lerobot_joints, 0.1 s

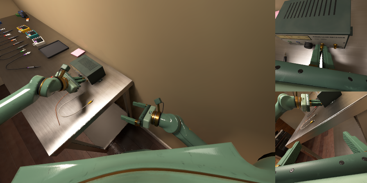R joints -6 23 -34 121 -125 32 -35, 343 12 872, 46 87 -19, 75 -50 -43, 110. L joints 38 60 -48 108 -150 46 -18, 558 284 888, 70 -29 -65, -64 -65 -41, 8. Torso joints 322. Head -6 57. Camera 142 -7 1345, 55 -5 -84, -10 -100 0
{"right_j1.pos": -6.0, "right_j2.pos": 23.2, "right_j3.pos": -33.6, "right_j4.pos": 120.8, "right_j5.pos": -125.4, "right_j6.pos": 32.3, "right_j7.pos": -35.0, "right_grip.pos": 100, "left_j1.pos": 37.9, "left_j2.pos": 60.1, "left_j3.pos": -48.0, "left_j4.pos": 107.9, "left_j5.pos": -149.8, "left_j6.pos": 45.6, "left_j7.pos": -18.3, "left_grip.pos": 7, "t1.pos": 321.7, "pan.pos": -5.7, "tilt.pos": 56.6}

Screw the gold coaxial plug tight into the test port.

{"right_j1.pos": -6.0, "right_j2.pos": 23.2, "right_j3.pos": -33.6, "right_j4.pos": 120.8, "right_j5.pos": -125.4, "right_j6.pos": 32.3, "right_j7.pos": -35.0, "right_grip.pos": 100, "left_j1.pos": 35.5, "left_j2.pos": 59.4, "left_j3.pos": -47.2, "left_j4.pos": 109.6, "left_j5.pos": -159.6, "left_j6.pos": 45.4, "left_j7.pos": -15.5, "left_grip.pos": 12, "t1.pos": 321.7, "pan.pos": -5.7, "tilt.pos": 56.6}
